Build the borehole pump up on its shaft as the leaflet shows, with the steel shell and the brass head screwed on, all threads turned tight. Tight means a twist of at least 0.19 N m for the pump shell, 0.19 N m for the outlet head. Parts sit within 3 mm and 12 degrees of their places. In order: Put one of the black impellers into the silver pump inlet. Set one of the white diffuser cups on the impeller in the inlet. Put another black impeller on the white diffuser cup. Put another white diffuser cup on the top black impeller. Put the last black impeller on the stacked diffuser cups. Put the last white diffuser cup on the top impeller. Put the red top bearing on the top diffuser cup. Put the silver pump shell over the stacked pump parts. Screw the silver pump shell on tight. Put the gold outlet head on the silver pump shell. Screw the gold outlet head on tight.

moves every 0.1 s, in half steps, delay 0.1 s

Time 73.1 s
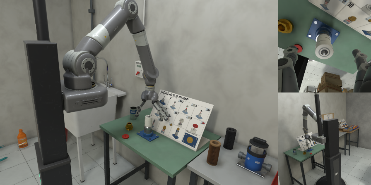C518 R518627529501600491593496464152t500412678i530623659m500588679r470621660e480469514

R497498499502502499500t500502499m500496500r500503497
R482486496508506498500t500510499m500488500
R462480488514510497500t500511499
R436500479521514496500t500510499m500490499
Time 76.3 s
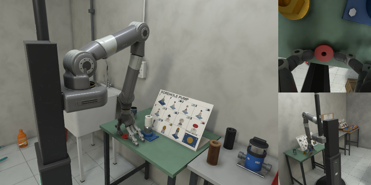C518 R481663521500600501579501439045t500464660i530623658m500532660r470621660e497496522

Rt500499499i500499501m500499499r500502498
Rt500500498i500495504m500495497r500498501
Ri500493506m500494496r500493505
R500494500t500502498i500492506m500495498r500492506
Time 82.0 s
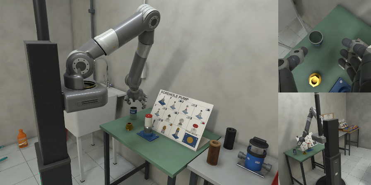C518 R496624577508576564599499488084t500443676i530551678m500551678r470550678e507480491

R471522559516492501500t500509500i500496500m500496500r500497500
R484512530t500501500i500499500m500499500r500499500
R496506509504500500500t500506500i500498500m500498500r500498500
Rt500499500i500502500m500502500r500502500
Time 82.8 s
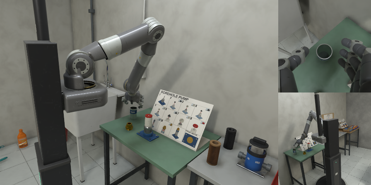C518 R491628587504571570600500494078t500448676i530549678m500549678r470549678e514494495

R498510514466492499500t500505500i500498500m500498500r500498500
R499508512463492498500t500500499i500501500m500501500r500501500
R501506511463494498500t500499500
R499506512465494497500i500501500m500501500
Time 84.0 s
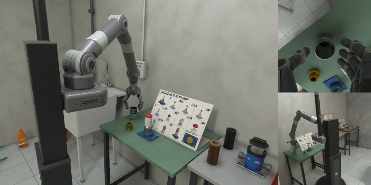C518 R491639593503600504599496510075t500450676i530548678m500548678r470548678e466487538

R500530500
R501512497
hold
hold
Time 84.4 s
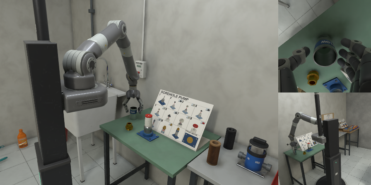C518 R491644593504600501599496511075t500450676i530548678m500548678r470548678e464494542

hold
Rt500508500i500492500m500492500r500492500
Rt500512500i500488500m500488500r500488500
Rt500512500i500488500m500488500r500488500
Rt500512500i500488500m500488500r500488500
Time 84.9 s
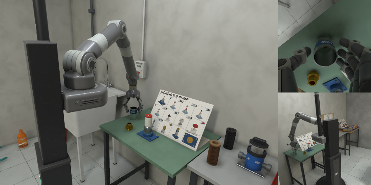C518 R491645593504600501599495511064t500455676i530542678m500542678r470542678e464494542

Rt500512500i500488500m500492500r500487500
Rt500501500i500500499m500499500r500499500
Rt500505498i500501499m500496498r500501499
Rt500510497i500500499m500492498r500500499
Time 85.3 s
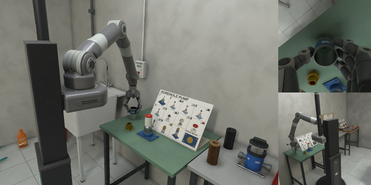C518 R491644593504600501599495511052t500463677i530530678m500538679r470529678e464493542

R501492497t500513496i500497499m500491497r500497498
R503474492t500514497i500495499m500489498r500495499
R511452477500482500500t500512497m500487497
R521432453500446500500i500497500m500485498r500497500
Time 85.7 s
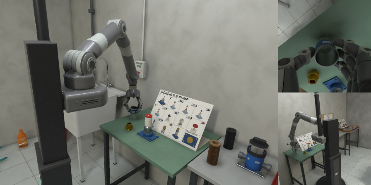C518 R491642592504600501599495511051t500466675i530529677m500539678r470529677e464491541

R529428434500418500500i500497500m500484497r500498500
R533436427500404500500t500511498r500498500
R531448428498398501500
R528454435498398501500i500498500m500482497
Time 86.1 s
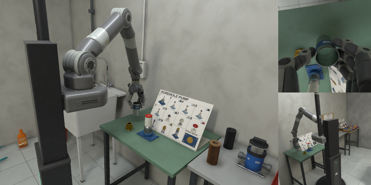C518 R497628579504600504578494562050t500466675i530526677m500540679r470526677e473477527

R527458437498400501500t500512497r500499500
R526460440498402501500
R526462444498404501500
R525464447500408500500
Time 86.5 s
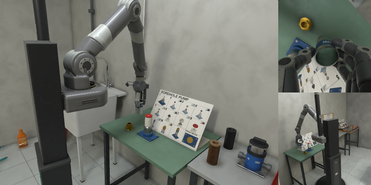C518 R503619565501600505511495599050t500466676i530526677m500539679r470525677e485468509

R523466448500412500500
R523466448498412501500
R523464448498412501500
R525464447498414501500
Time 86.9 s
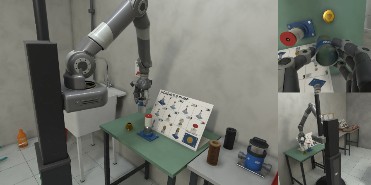C518 R508611554498600504444495583050t500466676i530526677m500539679r470525677e492465492

R524464445500416500500
R524464441501416502500
R528468432498418501500
R532476430498422501500
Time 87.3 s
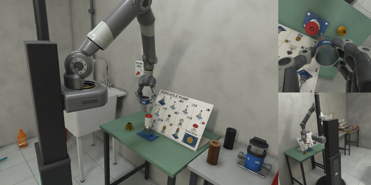C518 R513603541495600502405495531050t500466676i530526677m500539679r470525677e495462476

R522502446500442500500
R513528469500466500500
R505526488498484501500
hold
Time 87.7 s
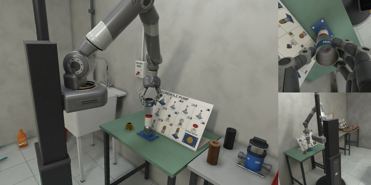C518 R519603529495600500401495486050t500466676i530526677m500539679r470525677e498463466

R499498498
hold
hold
R503500501499500503500
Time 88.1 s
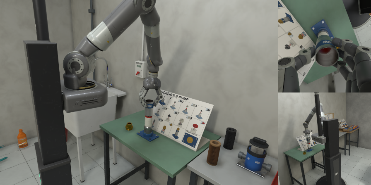C518 R519605529495600499401495484050t500466676i530526677m500539679r470525677e499463466

R504500500
R504504500499500503500
R500506500
R498508501
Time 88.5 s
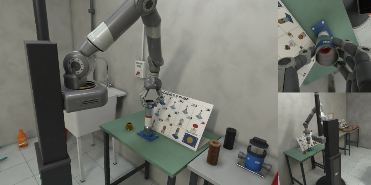C518 R519605529493600498401493484050t500466676i530526677m500539679r470525677e500465466

R500508500
R500508500
R500506500
R500504500
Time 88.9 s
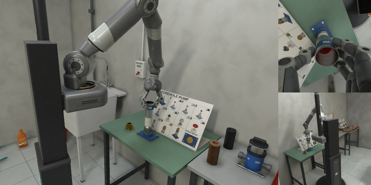C518 R519608529493600498401493484050t500466676i530526677m500539679r470525677e501466467

hold
hold
R500518500
R498540501
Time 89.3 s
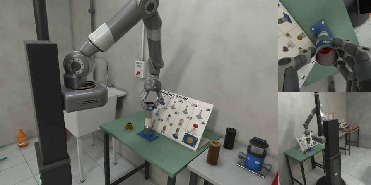C518 R519608529493600498402493484050t500466676i530526677m500539679r470525677e502466467

R500552500
R500550500
R499542498
R500534500
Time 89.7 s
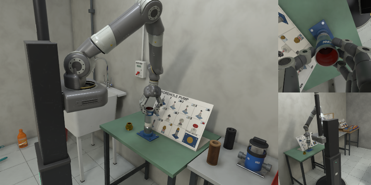C518 R519619529492600498402492484050t500466676i530526677m500539679r470525677e507473471

R500524500
R499516498i500498499m500482496
R500506500
hold
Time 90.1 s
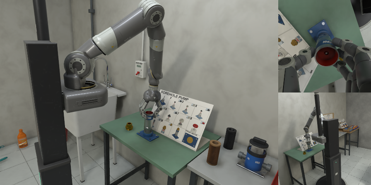C518 R519625529492600498402492484050t500466676i530525677m500539679r470525677e509476474

hold
R501500497500530500500e500498496
R500500496500564500500
R499500494500586500500
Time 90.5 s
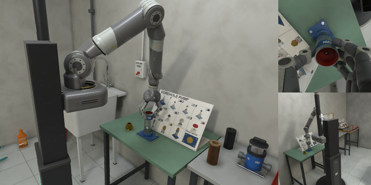C518 R519626529493600499400493494050t500466676i530525676m500539679r470525677e509476474

R499500494500600500500
R499500494500604500500
R497500495500606500500
R496500496500608500500
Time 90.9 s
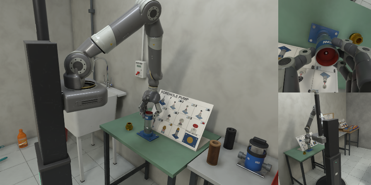C518 R519626528494600504421493561050t500466676i530525676m500539679r470525677e505472477

R496500497500608500500
R495500498500608500500
R495500498500610500500
R496500500500610500500
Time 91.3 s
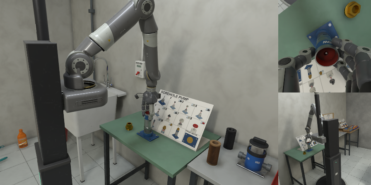C518 R518626528499600507493492599050t500466675i530525676m500539679r470525677e498467486

R496500502500610500500
R496500502500610500500
R497500504500608500500
R497500504500608500500i500499500m500481495
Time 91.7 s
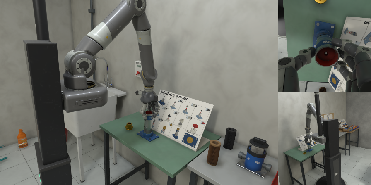C518 R517626528505600506571493570050t500466675i530525676m500539679r470525677e488465499

R498500505500608500500
R500502504500610500500
R500500504500610500500
R502500504500608500500
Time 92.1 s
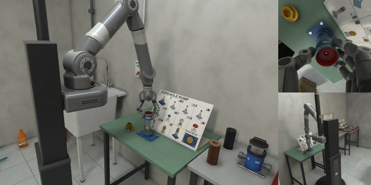C518 R517626529507600500599493493050t500466676i530525676m500539679r470525677e479465510

R502502504498608501500
R504500503498608501500
R504500503499608498500
R505502502499610498500
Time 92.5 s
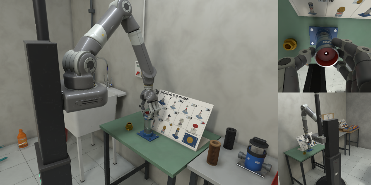C518 R517626530504600495560494420050t500466676i530525676m500539679r470525677e470469521

R505502502500610500500
R506500499500608500500
R505500497498608501500
R505502497498608501500
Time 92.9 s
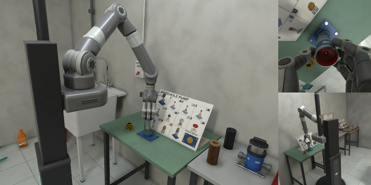C518 R518626530499600494479493402050t500466676i530525676m500539679r470525677e463475531

R504502496500610500500
R504502494500610500500
R504502494498608501500e487528522
R502502495498596501500
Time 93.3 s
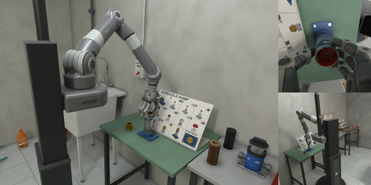C518 R519626530494600497413493451050t500466675i530525676m500539679r470525677e459482538

R502502495500578500500t500510498m500484497
R500502496500546500500t500504499m500493499
R501502497498516501500t500499500i500501500m500501500r500501500
Rt500498500i500502500m500502500r500502500
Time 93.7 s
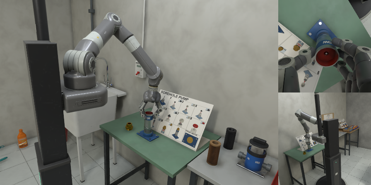C518 R519626529493600501401493508050t500466676i530525677m500540679r470525677e456486541

Rt500497500i500503500m500502500r500504500
R499502498t500496500i500504500m500503500r500504500
Rt500490500i500514501m500509500r500516501
Ri500514501m500507499
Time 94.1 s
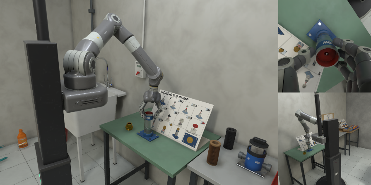C518 R519626529493600500401493509056t500463675i530528677m500543679r470529677e456487541

Ri500511501m500502499
Rm500497499
R500500500500498500500i500503500m500495500
R501500502500474500500i500502500
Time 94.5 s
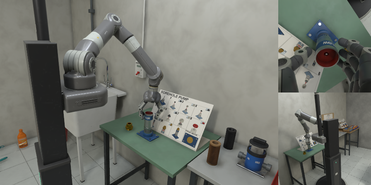C518 R519626529493600500401493509069t500455675i530542678m500547678r470542678e456487541

R499500503500444500500
R499500503500420500500
R497500504500400500500
R497498504502392499500
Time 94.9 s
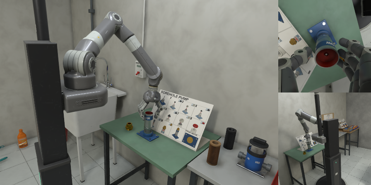C518 R519626529493600497405493470066t500455675i530543678m500544678r470543678e458484539

R497498504502390499500
R496498502500390500500
R495500503500392500500
R495500503500392500500
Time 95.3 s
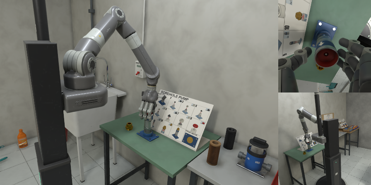C518 R519626530497600494460493409066t500455675i530543678m500544678r470543678e462477533

R496500500500390500500
R496498497500390500500
R496498497500392500500
R496500497500392500500
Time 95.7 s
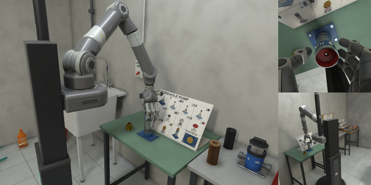C518 R518626530503600494543493410066t500455675i530543678m500544678r470543678e468471525

R496500496500392500500
R497498495500392500500
R499500494500392500500
R500500496501392502500
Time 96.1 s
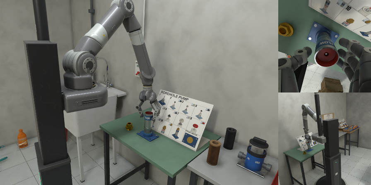C518 R517626529507600498596492473066t500455675i530543678m500544678r470543678e475467515

R500500496501392502500
R502498495501392502500
R504498494500392500500
R504500496500392500500
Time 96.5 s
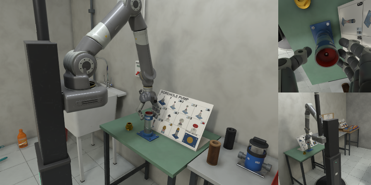C518 R517626528506600504584493554066t500455675i530543678m500544678r470543678e485465503

R505502497501392502500
R506500499501392502500
R505500497500392500500
R504500498500392500500
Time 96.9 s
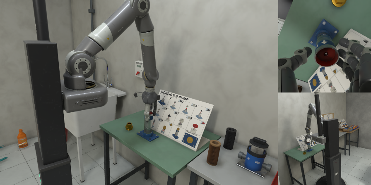C518 R518626528501600507515493599066t500455675i530543678m500544678r470543678e495466491

R505500502501392502500
R505500502501392502500
R504500503500394500500
R502500504500396500500
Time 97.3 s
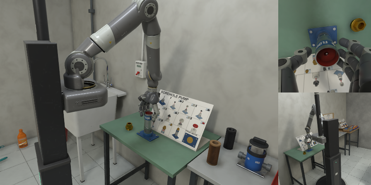C518 R519626528495600505436493576066t500454675i530543678m500544678r470543678e503471480

R503500505500396500500
R502502504500406500500
R500502504500420500500t500501500i500499500m500499500r500499500
R499500503500446500500t500509500i500491500m500491500r500491500
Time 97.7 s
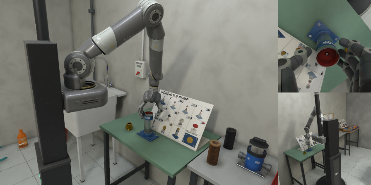C518 R519626529493600500401493509066t500454675i530543678m500544678r470543678e509476474

R498500501500478500500t500512500i500488500m500488500r500488500
Rt500512500i500488500m500501500r500488500
Rt500511500i500489500r500490500
Rt500501500i500501500m500497499r500501500
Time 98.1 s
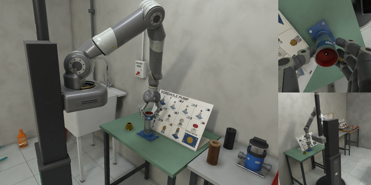C518 R519626529493600498402492484053t500464676i530533678m500540679r470532678e510477474

R500500500t500503498i500501499m500490498r500501499
Rt500507497i500500499m500487498r500499499
Rt500509497i500497499
Rt500511497i500495499m500487498r500495499
